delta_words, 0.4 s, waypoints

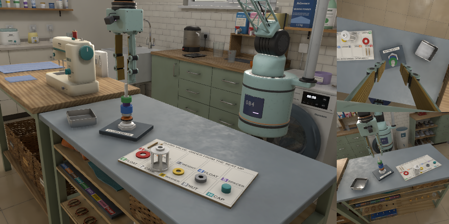R -156 241 1094, 0 100 -1, -70 1 71, 58. Camera 477, 1 33 94, 100 -3 0

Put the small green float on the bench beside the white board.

R down 78 tipaway 1 cw 1
